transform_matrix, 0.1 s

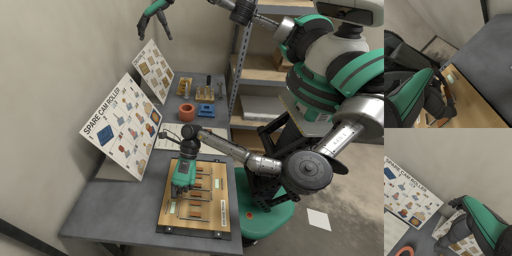R 655 -159 432, -3 1 -100, 100 0 -3, 96, tips 15 -12 123, 21 106 124, 4 106 125, -13 107 122, -28 104 102. L 538 301 54, 0 1 -100, -24 -97 -1, 22, tips 17 -21 107, 17 -71 108, 6 -45 63, -10 -42 56, -22 -41 52. Base. Camera 506 624 657, -1 -73 -68, -100 -1 3
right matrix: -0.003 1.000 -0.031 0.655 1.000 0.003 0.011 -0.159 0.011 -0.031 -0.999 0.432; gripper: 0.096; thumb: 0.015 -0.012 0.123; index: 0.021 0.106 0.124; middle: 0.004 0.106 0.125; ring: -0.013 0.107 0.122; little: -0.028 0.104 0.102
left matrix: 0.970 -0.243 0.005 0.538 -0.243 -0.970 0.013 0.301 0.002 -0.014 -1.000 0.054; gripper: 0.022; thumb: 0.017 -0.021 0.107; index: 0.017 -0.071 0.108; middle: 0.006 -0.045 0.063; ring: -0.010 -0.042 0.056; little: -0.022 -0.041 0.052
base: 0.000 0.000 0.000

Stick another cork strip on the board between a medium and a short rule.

right matrix: -0.003 0.999 -0.032 0.656 1.000 0.003 0.011 -0.159 0.011 -0.032 -0.999 0.432
left matrix: 0.992 -0.123 0.003 0.552 -0.123 -0.992 0.013 0.337 0.001 -0.013 -1.000 0.052; gripper: 0.007; thumb: 0.017 -0.026 0.105; index: 0.018 -0.063 0.105; little: -0.021 -0.041 0.052
